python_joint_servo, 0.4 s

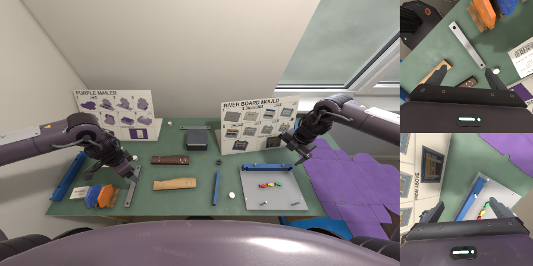R joints 100 72 -116 98 -74 1 -6, 440 -406 133, 0 0 -100, -85 -53 0, 110. L joints 104 75 -121 126 -73 -7 96, 349 302 132, 0 0 -100, 68 73 0, 93. Torso joints 746. Base. Head 0 52. Camera 130 0 690, 61 0 -79, 0 -100 0
right.servo_j([1.747, 1.255, -2.018, 1.714, -1.284, 0.013, -0.113])
right.gripper.move(0.110)
left.servo_j([1.811, 1.304, -2.110, 2.195, -1.275, -0.128, 1.680])
left.gripper.move(0.093)
torso.move(0.746)
base.move(0.000, 0.000, 0.000)
head.move(0.001, 0.909)

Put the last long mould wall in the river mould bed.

right.servo_j([1.746, 1.253, -2.018, 1.712, -1.284, 0.013, -0.113])
left.servo_j([1.809, 1.542, -2.058, 1.971, -1.334, -0.090, 1.513])
